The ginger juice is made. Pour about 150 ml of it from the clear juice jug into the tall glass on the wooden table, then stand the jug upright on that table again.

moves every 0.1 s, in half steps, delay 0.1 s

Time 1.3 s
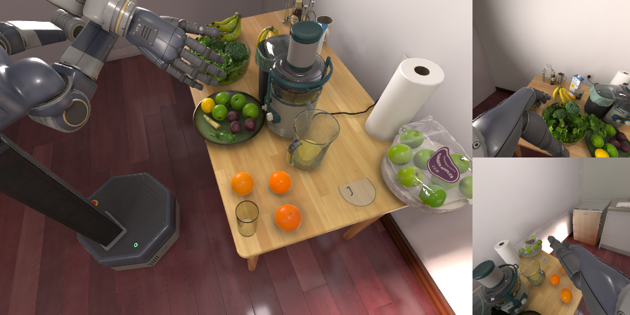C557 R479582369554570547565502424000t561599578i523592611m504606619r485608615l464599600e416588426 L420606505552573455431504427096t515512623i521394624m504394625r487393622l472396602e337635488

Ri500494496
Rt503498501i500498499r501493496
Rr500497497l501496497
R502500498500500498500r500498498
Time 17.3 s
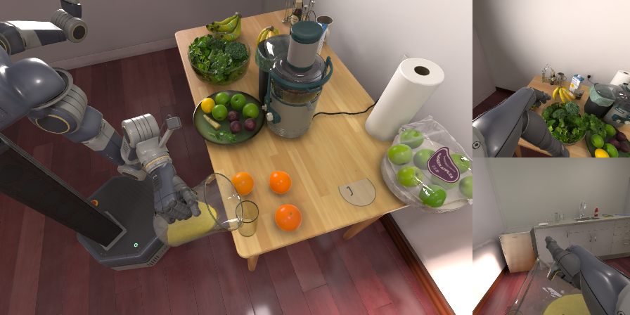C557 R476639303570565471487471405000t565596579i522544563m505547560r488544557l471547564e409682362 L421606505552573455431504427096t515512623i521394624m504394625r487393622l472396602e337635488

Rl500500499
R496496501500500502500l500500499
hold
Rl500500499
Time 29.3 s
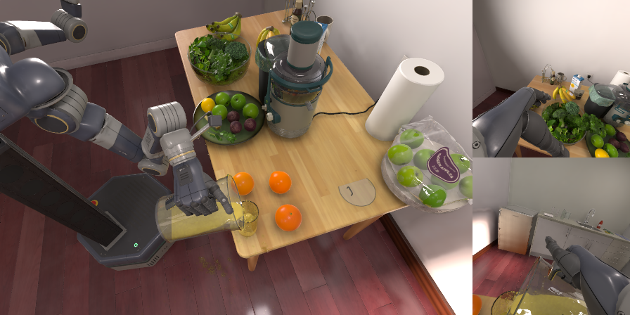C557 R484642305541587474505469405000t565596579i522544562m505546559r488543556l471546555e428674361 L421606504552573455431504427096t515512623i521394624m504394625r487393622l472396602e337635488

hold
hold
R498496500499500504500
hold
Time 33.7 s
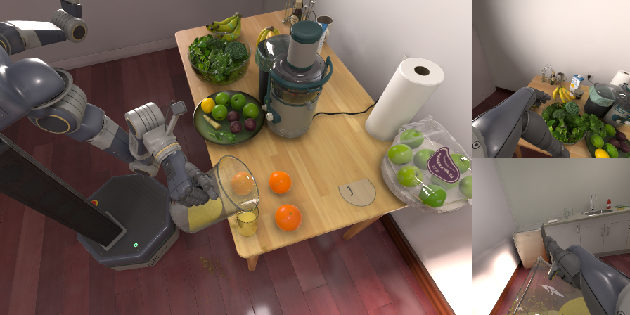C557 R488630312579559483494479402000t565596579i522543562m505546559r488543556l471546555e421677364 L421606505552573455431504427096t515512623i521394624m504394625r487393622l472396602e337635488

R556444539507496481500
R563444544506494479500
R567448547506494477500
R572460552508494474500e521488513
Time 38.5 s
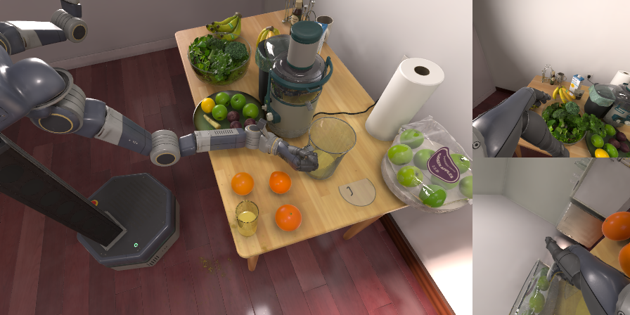C557 R560668360598482506506503400000t565595580i522561597m505563602r488558597l470554583e436668368 L420606505552573455431504427096t515512623i521394624m504394625r487393622l472396602e337635488

Ri501517508m500520508r499520509
Ri500508503m500506501r499511503l499507503
Ri500503501r500504501
R496498499r500501500l500502501
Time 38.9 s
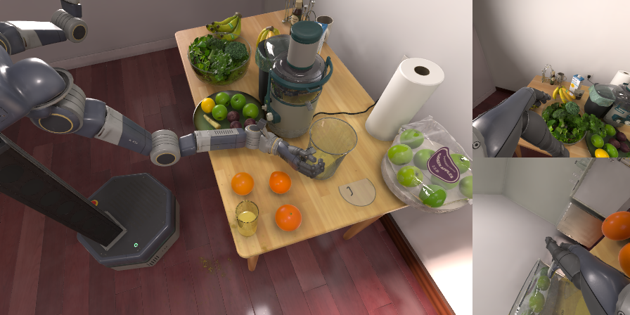C557 R561668360598482506506503400000t565595580i523580605m505583611r487579606l468568591e436668368 L421606505552573455431504427096t515512623i521394624m504394625r487393622l472396602e337635488

hold
Rr500499500
hold
hold
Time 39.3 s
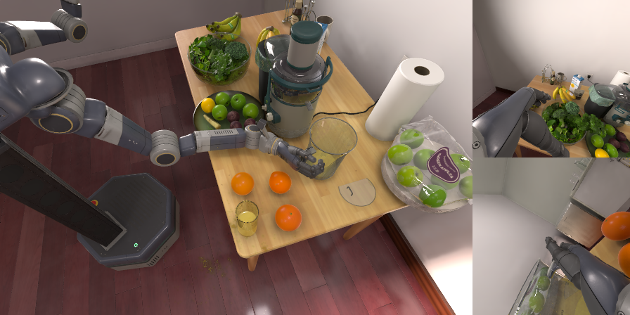C557 R560668360598482506506503400000t565595580i523580605m505584611r487579606l469568591e436668368 L421606505552573455431504427096t515512623i521394624m504394625r487393622l472396602e337635488

R497498494
R496496491
R493496485
R486494480
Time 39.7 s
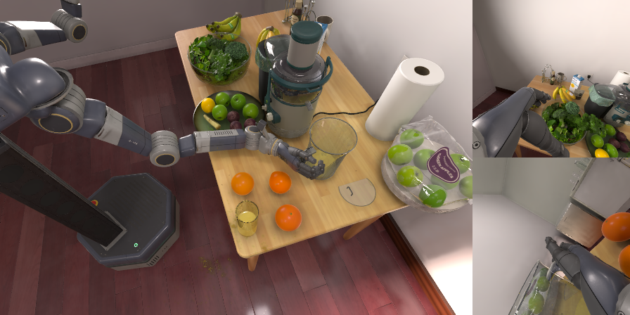C557 R560668358598482506506503400000t565595580i523580605m505584611r487578606l469568591e435669367 L421606505552573455431504427096t515512623i521394624m504394625r487393622l472396602e337635488

R474492480
R464486480
R456476479e459526487
R454464480
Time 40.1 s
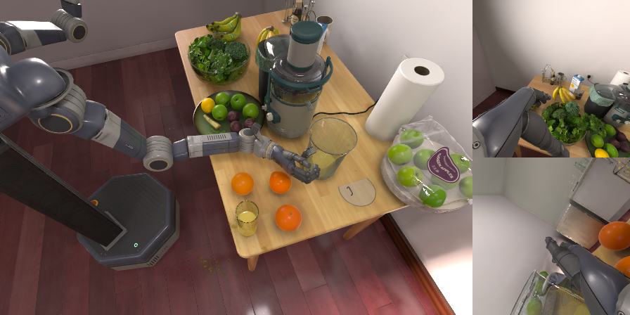C557 R553665354598483506506503400000t565595580i523580605m505584611r487578606l469568591e427674365 L421606505552573455431504427096t515512623i521394624m504394625r487393622l472396602e337635488

R456456481
R461454485500500498500
R467456488
R472462489
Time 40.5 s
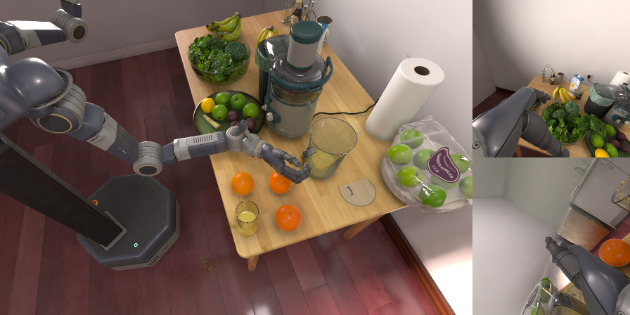C557 R545656351598482506507503400000t565595580i523580605m505584611r487578606l469568591e419678364 L420606505552573455431504427096t515512623i521394624m504394625r487393622l472396602e337635488

R476470490
R482476491
R487484494
R491490497
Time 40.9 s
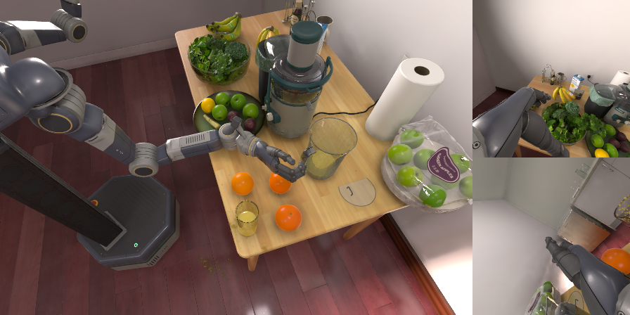C557 R541651349598482506507503400000t565595580i523580605m505584611r487578606l469568591e416679364 L420606505552573455431504427096t515512623i521394624m504394625r487393622l472396602e337635488

hold
hold
hold
hold
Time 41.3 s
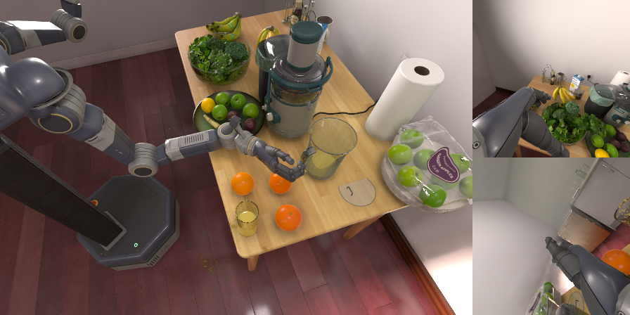C557 R541651349598482506506503400000t565595580i523580605m505584611r487578606l469568591e416680364 L421606505552573455431504427096t515512623i521394624m504394625r487393622l472396602e337635488

hold
R500498498
hold
R498498498
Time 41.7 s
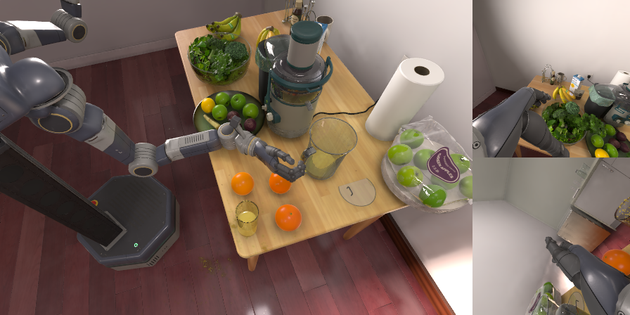C557 R541651349598482506506503400000t565595580i523580605m505584611r487578606l469568591e416679364 L420606505552573455431504427096t515512623i521394624m504394625r487393622l472396602e337635488

hold
hold
hold
hold
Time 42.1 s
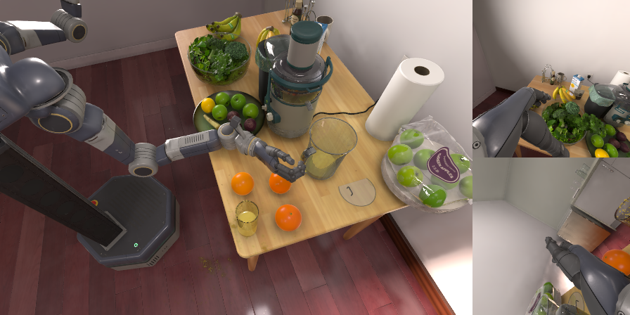C557 R541651349598482506506503400000t565595580i523580605m505584611r487578606l469568591e416679364 L420606505552573455431504427096t515512623i521394624m504394625r487393622l472396602e337635488

hold
hold
hold
hold
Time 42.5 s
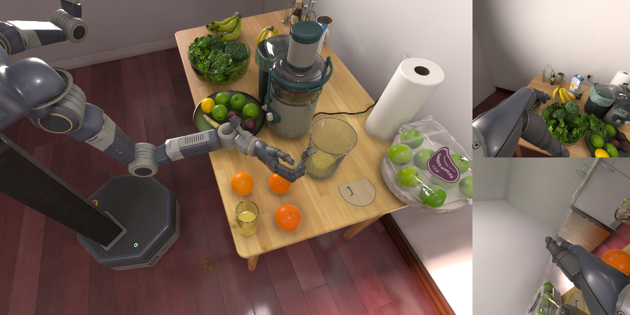C557 R541651349598482506506503400000t565595580i523580605m505584611r487578606l469568591e416679364 L420606505552573455431504427096t515512623i521394624m504394625r487393622l472396602e337635488

hold
hold
hold
hold
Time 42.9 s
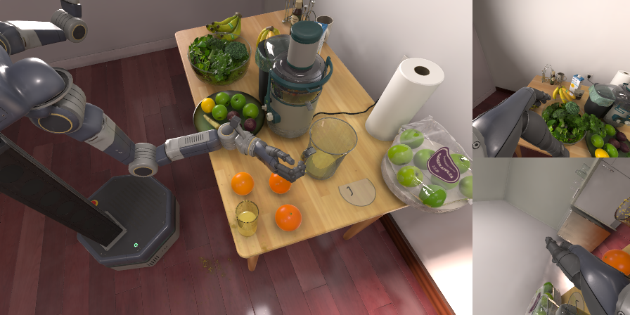C557 R541651349598482506506503400000t565595580i523580605m505584611r487578606l469568591e416679364 L420606505552573455431504427096t515512623i521394624m504394625r487393622l472396602e337635488

hold
hold
hold
hold
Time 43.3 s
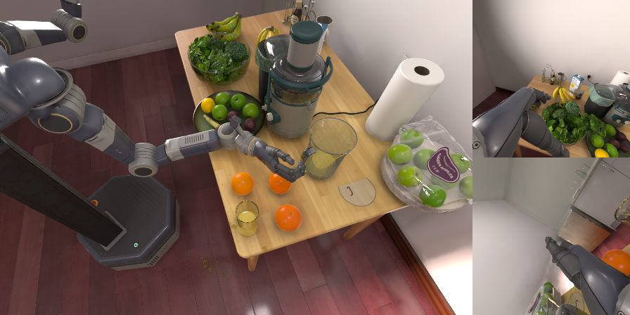C557 R541651349598482506506503400000t565595580i523580605m505584611r487578606l469568591e416679364 L420606505552573455431504427096t515512623i521394624m504394625r487393622l472396602e337635488

done
